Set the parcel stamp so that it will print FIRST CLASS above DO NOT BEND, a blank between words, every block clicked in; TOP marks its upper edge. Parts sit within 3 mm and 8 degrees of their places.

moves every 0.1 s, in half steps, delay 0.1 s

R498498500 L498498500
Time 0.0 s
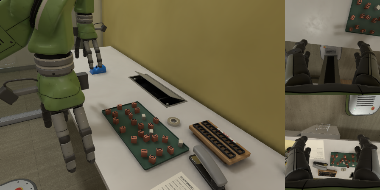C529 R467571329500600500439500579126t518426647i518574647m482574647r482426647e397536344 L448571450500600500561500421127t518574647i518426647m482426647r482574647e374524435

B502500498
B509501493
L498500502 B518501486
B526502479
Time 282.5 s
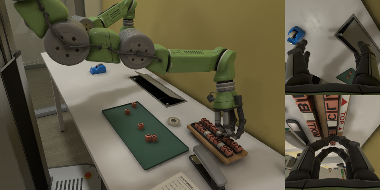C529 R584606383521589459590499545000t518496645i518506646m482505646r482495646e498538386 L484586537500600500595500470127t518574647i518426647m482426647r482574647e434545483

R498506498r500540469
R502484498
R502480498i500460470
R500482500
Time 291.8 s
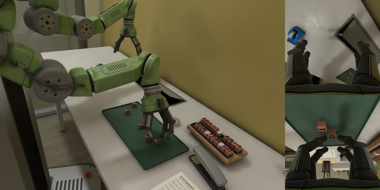C529 R524615386522589459588500548026t519479646i518521647m482521646r482479647e443560372 L484586537500600500595500470127t518574647i518426647m482426647r482574647e434545483

R498506500m500496500
Rt500504500i500495500m500496500r500504500
Rt500501500i500498499m500499500r500502499
Rt500504498i500493497m500495498r500506497
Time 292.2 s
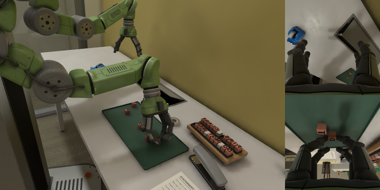C529 R524617386522589459588500548018t519483647i518517647m482517646r482485647e443560372 L484586537500600500595500470127t518574647i518426647m482426647r482574647e434545483

Rt500507497i500489496m500492497r500510496
hold
R500492498m500495498
R498482498
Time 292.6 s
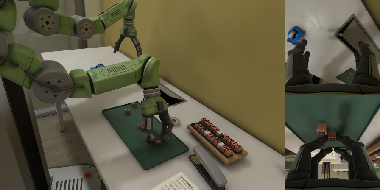C529 R524617386522589459588500548016t519484646i518515646m482510644r482493644e443560372 L484586537500600500595500470127t518574647i518426647m482426647r482574647e434545483

R498470500t500507498
R500462500m500499500
R508452503
R517446506
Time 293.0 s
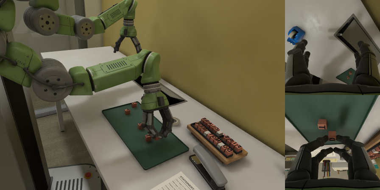C529 R524611386522589460588500548016t519484646i518516647m482509643r482494643e443559372 L484586537500600500595500470127t518574647i518426647m482426647r482574647e434545483

R534450514
R552464523500502500500
R574478533500504500500
R590490541
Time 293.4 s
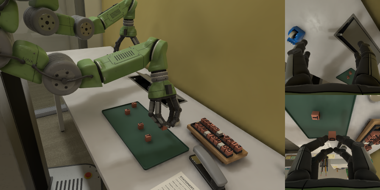C529 R531602389522589459588500547016t519484647i518516647m482509644r482494643e451555376 L484586537500600500595500470127t518574647i518426647m482426647r482574647e434545483

R597496544500502500500
R595500544
R582502538500502498500
R565504530
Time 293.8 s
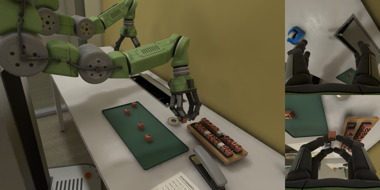C529 R550601398520589458589501545016t519484647i518516647m482509644r482494643e471550387 L485586537500600500595500469127t518574647i518426647m482426647r482574647e434545483

R540504517
R521504509
R510504503
R504504500
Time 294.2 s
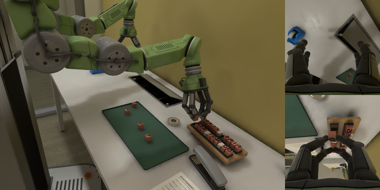C529 R561602403520589458590501544016t519484647i518516647m482509644r482494643e480546392 L484586537500600500595500470127t518574647i518426647m482426647r482574647e433545483

hold
hold
hold
R498508500t500514494i500480491m500489495r500511495
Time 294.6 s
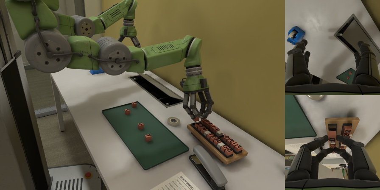C529 R561603404521589458590500545016t519484647i518516647m482509644r482494643e481546392 L484586537500600500595500470127t518574647i518426647m482426647r482574647e433545483

R500516500t500524488i500466481m500476486r500523486
R500520500t500530483i500459473m500469479r500530479
R500518498
R498514498t500530483i500458473m500470480r500529479
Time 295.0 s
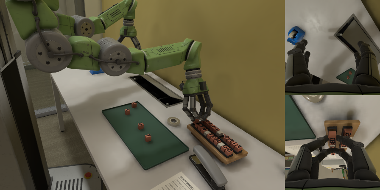C529 R561606404520589458589500545013t519486646i518515646m482506642r482497642e481547393 L484586537500600500595500470127t518574647i518426647m482426647r482574647e433545483

R498510498
R498508500
R498506500
R498504498
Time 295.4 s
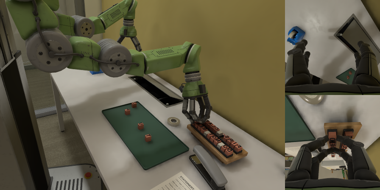C529 R561608404521589458589500545013t519486646i518515646m482506642r482497642e481548393 L484586537500600500595500470127t518574647i518426647m482426647r482574647e433545483

hold
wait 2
R498496500t500516493i500476489m500483491r500516491
Rt499500500i500499500m500499500r500501500
Rt500499500i500501500m500501500r500499500
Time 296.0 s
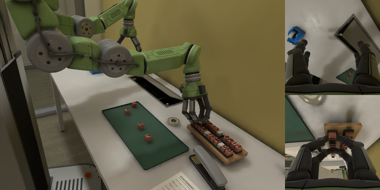C529 R561609404521589458589500545014t519486646i518515646m482507643r482497642e481548393 L484586537500600500595500470127t518574647i518426647m482426647r482574647e433545483

R498500498t500499500i500501500m500501500r500499500
Rt500499499i500501499m500501499r500499499
R498498498t500498500i500502500m500502500r500498500
R498496498t500496500i500503500m500503500r500497500
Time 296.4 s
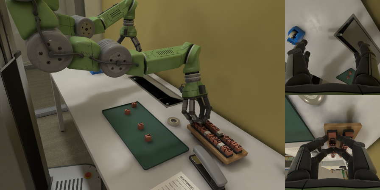C529 R561609404521589458589500545019t518483646i518518647m482509643r482494643e481548393 L484586537500600500595500470127t518574647i518426647m482426647r482574647e433545483

R498494498i500503500
R498490498t500499500i500502500m500506502r500491502
R498484498t500502500i500497500m500504503r500495504
R498480498t500504500i500495500m500501503r500498503
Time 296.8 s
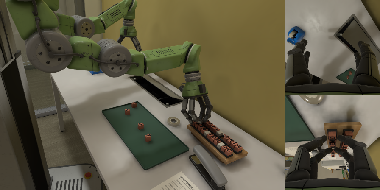C529 R561608404521589458589500545025t518480646i518520647m482512644r482490643e481548393 L484586537500600500595500470127t518574647i518426647m482426647r482574647e433545483

R498480500t500504501i500495500r500501502
Rt500504501i500495500m500496501r500504501
Rt500505500i500495500m500495500r500504500
Rt500506500i500495500m500495500r500505500
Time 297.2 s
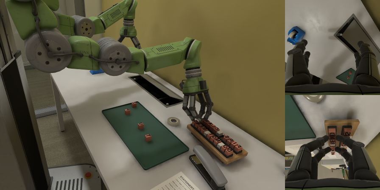C529 R561604404521589458589500545015t518484647i518515647m482513647r482488647e481547393 L484586537500600500595500470127t518574647i518426647m482426647r482574647e433545483

Rt500506500i500495500m500494500r500506500
Rt500505500i500495500m500495500r500505500
Rt500506500i500495500m500495500
Ri500495500
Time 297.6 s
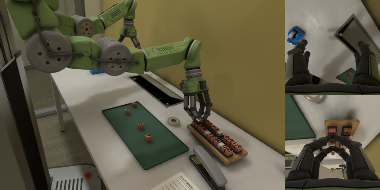C529 R561605404521589458589500545003t518491647i518510647m482508647r482494647e481547393 L484586537500600500595500470127t518574647i518426647m482426647r482574647e433545483

R499500496t500504498i500494497m500492496r500508496
R499504496t500514492i500479489m500478488r500522488
R499512496t500509496i500487494m500486494r500514494
R497518496t500503499i500495498m500493498r500507498
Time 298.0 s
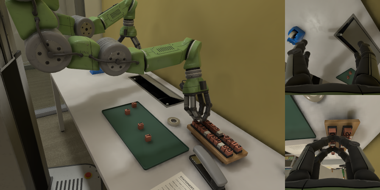C529 R561605404521589458589500545000t518495646i518506646m482506647r482495647e481547392 L484586537500600500595500470127t518574647i518426647m482426647r482574647e433545483

R493524495m500494498r500506498
R491530495t500513493i500481490m500479488r500521488
R491532495t500523486i500467478m500464475r500535475
R493528495t501528481i500459470m500458467r500542467
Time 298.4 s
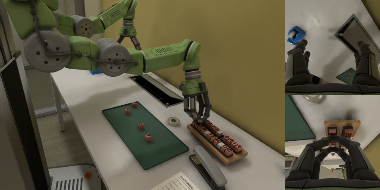C529 R561606404522588459590499545000t518496646i518507646m482506647r482495647e481548392 L484586537500600500595500470127t518574647i518426647m482426647r482574647e434545483

R498506498i500460471
R502484500r500541468
R504480500
R502482500t500527482
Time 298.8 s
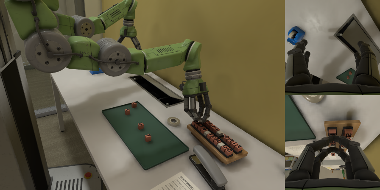C529 R562606404520589459590500545000t518497645i518506645m482505646r482496646e481547392 L485586537500600500595500469127t518574647i518426647m482426647r482574647e434545483

hold
hold
R488498497m500460469r500540469
R475500491t500517489i500471482m500470480r500529480
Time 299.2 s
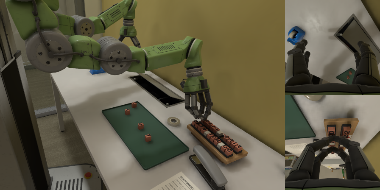C529 R562603404521589458589500545000t518497645i518506645m482505646r482496646e481546393 L484586537500600500595500470127t518574647i518426647m482426647r482574647e433545483

R452500484500502500500t500498498i500495496m500495495r500505495
R431500475t500484501i500514501m500515500r500485500e443530473 Le502498500
R405500468500504500500t500483502i500517502m500517501r500483501
R386500462t500487502
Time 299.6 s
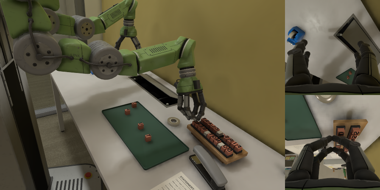C529 R553603401521589458590500544000t518491645i518507644m482507645r482493645e473550389 L485586537500600500595500470127t518574647i518426647m482426647r482574647e433545483

R378502459500504502500i500508501m500508501r500492501
R380506459500504502500i500502500
R398520465500504502500m500501500
R417532472498504502500t500501500m500499500r500501500
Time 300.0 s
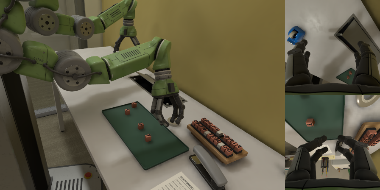C529 R529604393520589459591499542027t518478647i518522647m482522647r482478647e452554377 L484586537500600500595500470127t518574647i518426647m482426647r482574647e434545483

R442536479r500501500
R465530488
R483518494
hold
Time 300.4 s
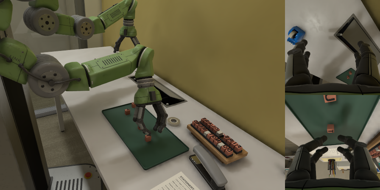C529 R516610389519589458591500541026t518479647i518521647m482521647r482479647e441556371 L484586537500600500595500470127t518574647i518426647m482426647r482574647e434545483

hold
hold
R500512498502502500500
R500524498
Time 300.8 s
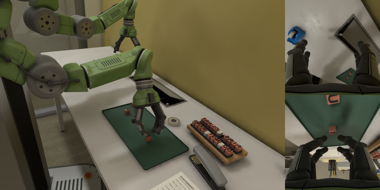C529 R515611388519589457591500541026t518479647i518521647m482521647r482479647e440556371 L484586537500600500595500470127t518574647i518426647m482426647r482574647e434545483

R500526500
R498522500t500503500i500497500m500496500r500503500
R498514500t500505500i500495500m500494500r500506500
Rt500505500i500495500m500494500
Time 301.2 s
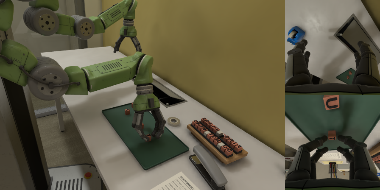C529 R515617388518589458592500540023t518481647i518520647m482519647r482480647e441557371 L484586537500600500595500470127t518574647i518426647m482426647r482574647e434545483

Rt500504500i500495500r500505500
Rt500503499i500495498m500495498r500505498
Rt500506497i500490496m500491496r500508496
Rm500491496r500508496
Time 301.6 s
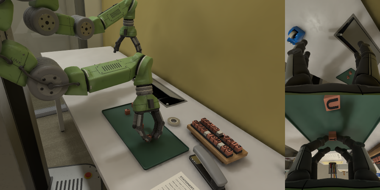C529 R515617388518589458592500540017t518484647i518517647m482513646r482487646e441558371 L484586537500600500595500470127t518574647i518426647m482426647r482574647e434545483

Rt500508498i500490497m500493498r500507498
R498492498t500508498m500496499
R498482498
R500472500r500502499
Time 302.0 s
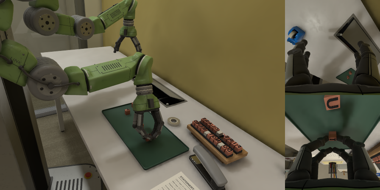C529 R515616388518589458592500540016t518485647i518517647m482506644r482493644e441558371 L484586537500600500595500470127t518574647i518426647m482426647r482574647e434545483

R502462500
R510450499
R525444497
R551452496
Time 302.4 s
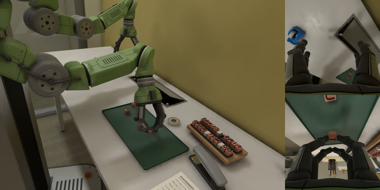C529 R517607388518589458592500540016t518485647i518517647m482506644r482493644e441555371 L484586537500600500595500470127t518574647i518426647m482426647r482574647e434545483

R575464495500498500500
R604480493
R622490493
R632496492498496498500
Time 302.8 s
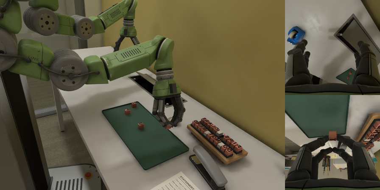C529 R535601388518589458591501541016t518485647i518517647m482506644r482493644e453553377 L484586537500600500595500470127t518574647i518426647m482426647r482574647e434545483

R634498492
R634500492500496498500
R630500492
R612504494500496496500
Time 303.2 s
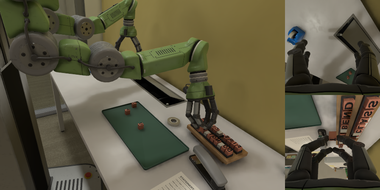C529 R564601387518589458591502542016t518485647i518517647m482506644r482493644e477548384 L484586537500600500595500470127t518574647i518426647m482426647r482574647e433545483

R591506495
R561504495
R534498498502496498500
R512502499
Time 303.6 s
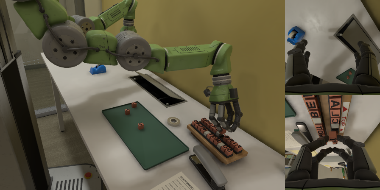C529 R581602386519589458590501543016t518485647i518517647m482506644r482493644e495540388 L485586537500600500595500470127t518574647i518426647m482426647r482574647e433545483

R504504499
R500504498500500498500
hold
hold
